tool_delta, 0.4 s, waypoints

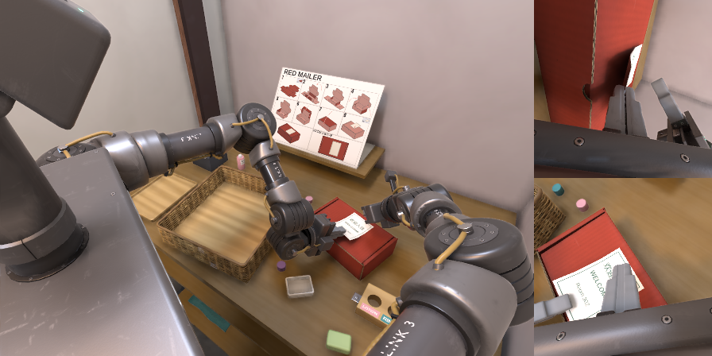R 268 623 603, -19 74 64, 96 0 27, 0. L 181 653 561, 79 41 46, 36 -91 20, 0. Base. Camera 751, -3 62 78, 100 5 0

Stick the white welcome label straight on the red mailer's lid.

R486494544501500499500 L500500500500500500501 B500500500
